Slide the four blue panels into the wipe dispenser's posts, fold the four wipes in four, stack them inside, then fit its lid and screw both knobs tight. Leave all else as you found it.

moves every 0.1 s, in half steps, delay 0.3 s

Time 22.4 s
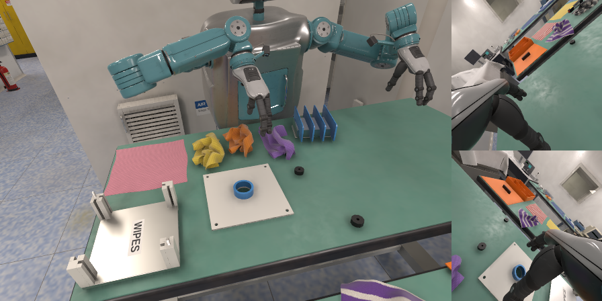C535 R513581399500600500529500404096t515488623i521606624m504606625e436547405 L629586433500600500471500596096t515512623i521394624m504394625e651578509

hold
B497497504
B490488516
B481476530
B474465543
B468458552
B466454557
B466454556
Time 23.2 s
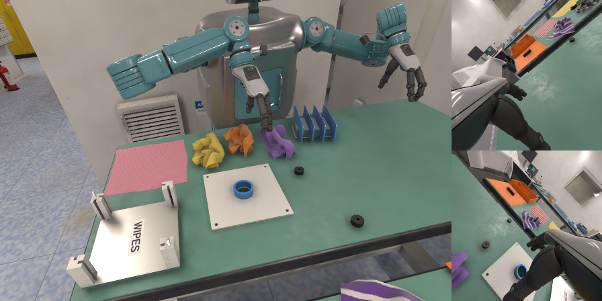C535 R513581402500600500535500406096t515488623i521606624m504606625e435547404 L626586443500600500465500594096t515512623i521394624m504394625e646578518

B469459551
B475467542
B483477530
B492489515
hold
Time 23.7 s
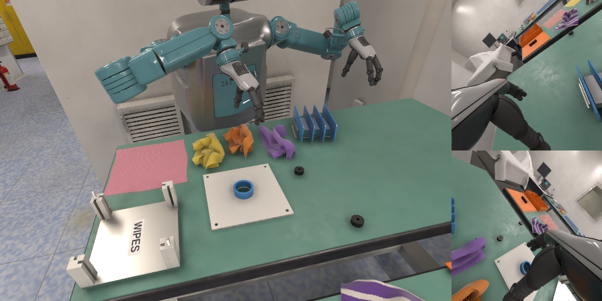C535 R507581413500600500553500415096t515488623i521606624m504606625e432547399 L610586476500600500447500585096t515512623i521394624m504394625e614578553

hold
hold
hold
hold
hold
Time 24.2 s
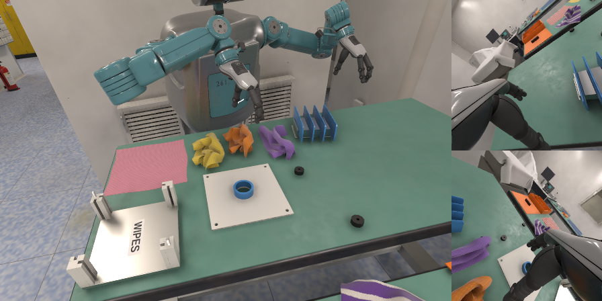C535 R507581414500600500556500417096t515488623i521606624m504606625e431547397 L607586482500600500444500583096t515512623i521394624m504394625e605578562

R507500504500496500500t500504501i500497501m500496500
R512502510500492500500t500509501i500491501m500491500
R521504519500488500500t500511501i500489501m500488500
R530506524500482500500t500513500i500488500m500488500
R540506531500476500500t500512500i500489500m500488500
R545508537500474500500t500512500i500489500m500488500
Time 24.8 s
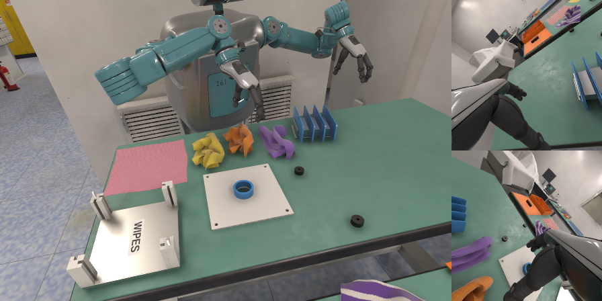C535 R508581415500600500558500419095t515492624i521602625m504602625e432547397 L607586482500600500444500583096t515512623i521394624m504394625e605578562

R547508538500472500500t500513500i500489500m500488500
R547508538500472500500t500513500i500489500m500488500
R547508538500472500500t500511500i500488500m500488500
R547506538501472498500t500509500i500488500m500488500
R547506538501472498500t500509500i500488500m500488500
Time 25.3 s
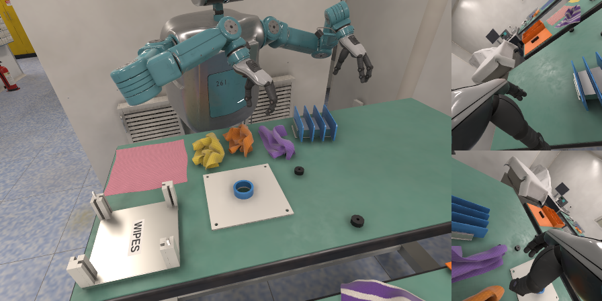C535 R518583423500600500574500433057t515511624i521583626m504583625e442549397 L607586482500600500444500583096t515512623i521394624m504394625e605578562

R547508538500472500500t500509500i500494500m500495500
R549508539500472500500t500503500i500496500m500496500
R547508538501472498500t500503500
R547508538501472498500t500503499i500496499m500497499
R547508538500472500500t500502500i500499500m500499500
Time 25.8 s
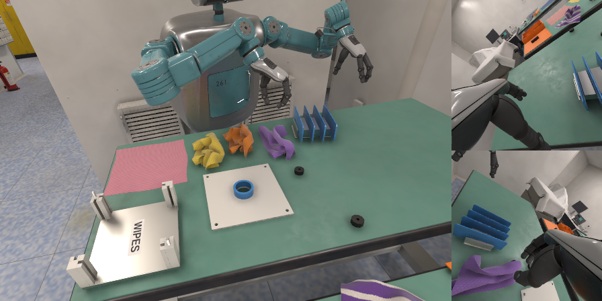C535 R531584433499600500589501454025t515526625i521566626m504566625e453550399 L607586482500600500444500583096t515512623i521394624m504394625e605578562

R547508538500472500500
R545508537501472498500
R541514532501476498500
R536522528498480499500
R531532522498486499500
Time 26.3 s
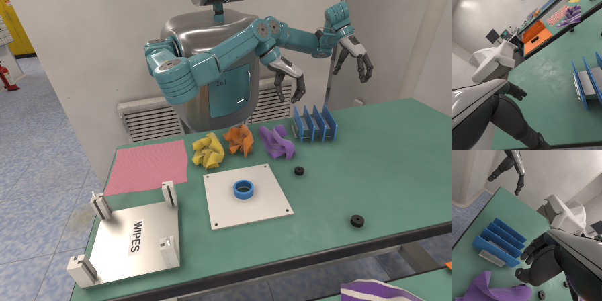C535 R544587444499600500598501478019t515529624i521564626m504564625e465552402 L607586482500600500444500583096t515512623i521394624m504394625e605578562

R524538518501492498500
R517540514
R512536508
R508528505
R505518503
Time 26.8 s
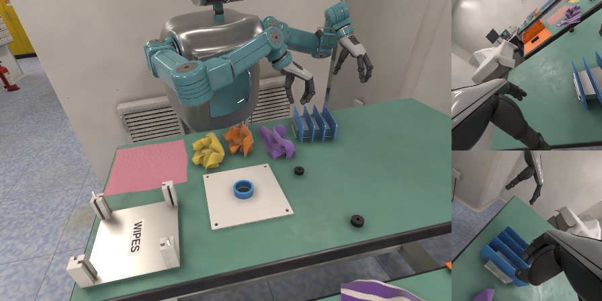C535 R553593451500600500600500494020t515529625i521564626m504564625e473556405 L607586482500600500444500583096t515512623i521394624m504394625e605578562

R502508501
R500504500
hold
hold
Rt500502500i500498500m500498500
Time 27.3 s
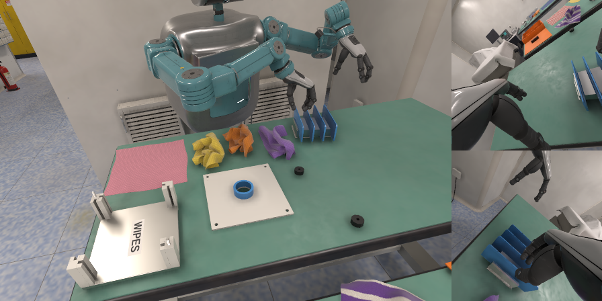C535 R555600452500600500600500495020t515529625i521564626m504564625e474560407 L607586482500600500444500583096t515512623i521394624m504394625e605578562

R500504500t500504499i500496499m500498499
R502508501t500502500i500498500m500498500
R502512501
R502512501
R502512501
R502510501
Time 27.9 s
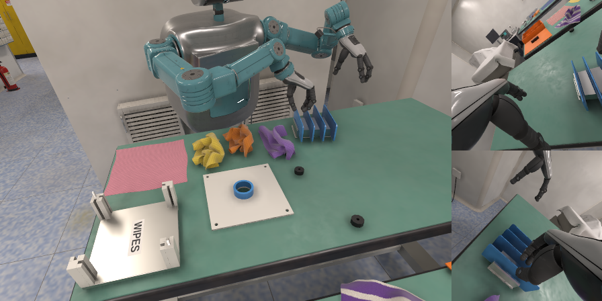C535 R555601452500600500600500494015t515532624i521561625m504562625e474560407 L607586482500600500444500583096t515512623i521394624m504394625e605578562

R502510501
R500512500
R500512500
R500512500
R500512500
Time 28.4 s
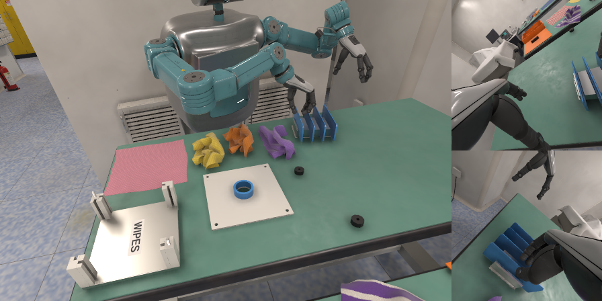C535 R555604452500600500600500494015t515532624i521562626m504562625e474562407 L607586482500600500444500583096t515512623i521394624m504394625e605578562

R500512500
R500512500
R500512500
R500510500
R500506500
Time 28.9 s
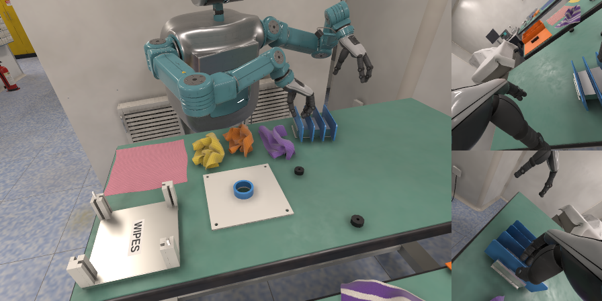C535 R555607452500600500600500495015t515532624i521562626m504562625e474564407 L607586482500600500444500583096t515512623i521394624m504394625e605578562

hold
R500502500
hold
hold
Rm500501500
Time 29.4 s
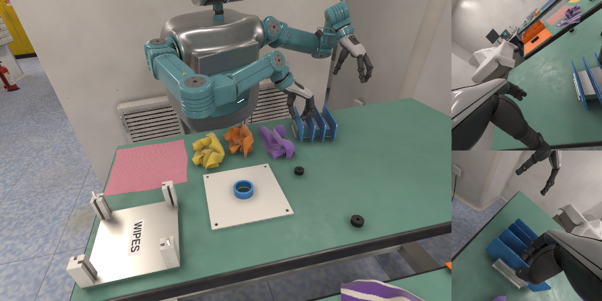C535 R555609452500600500600500494015t515532624i521562626m504562625e474565407 L607586482500600500444500583096t515512623i521394624m504394625e605578562

Rt500505500i500494500m500495500
hold
Rt500505500i500493500m500495500
Rt500505500i500493500m500494500
Rt500505500i500494500m500495500
Rt500501500i500498499m500494500
Rt501512496i499490496m500497498
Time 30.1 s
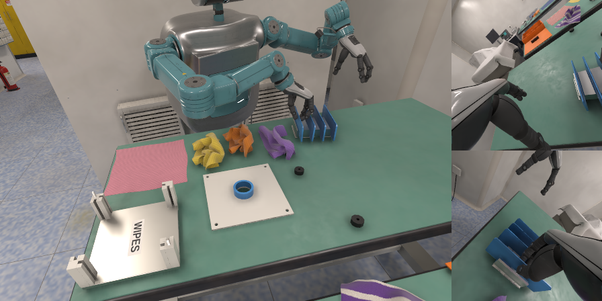C535 R555609452500600500600500494005t515537625i521556626m504557625e474565407 L607586482500600500444500583096t515512623i521394624m504394625e605578562

Rt503524489i498483492m500494495
Rt504534482i498477488m501491493
Rt504532483m501490494
Ri501476489m501489495
Ri499476488
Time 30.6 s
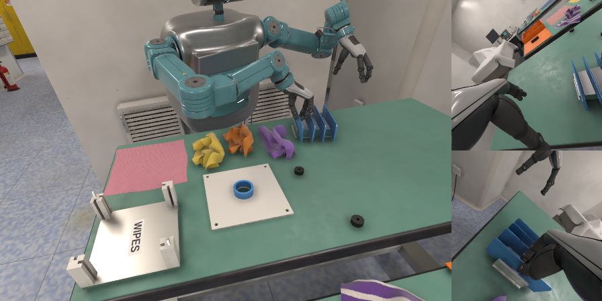C535 R555609452500600500600500494000t515539624i518553626m504554625e474565407 L607586482500600500444500583096t515512623i521394624m504394625e605578562

Rt504531484
hold
hold
R497494501
R499486502
R500476500
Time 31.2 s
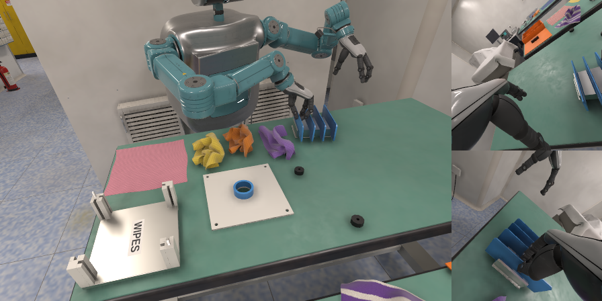C535 R556609452500600500600500494000t516539624i521553626m505554625e474565407 L607586482500600500444500583096t515512623i521394624m504394625e605578562

R500466500
R498456499
R500452500
R500450500
R500450500
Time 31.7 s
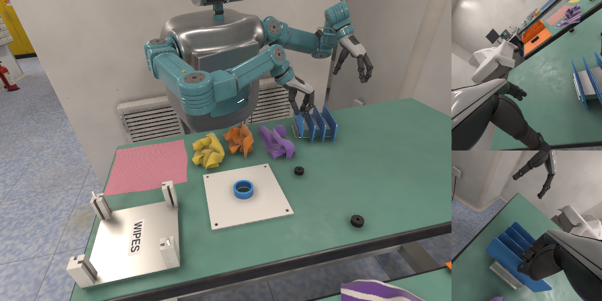C535 R555603452500600500600500494000t516539624i521553626m505553625e474562407 L607586482500600500444500583096t515512623i521394624m504394625e605578562

R500454500
R500462500
R500474500
R500482500
hold
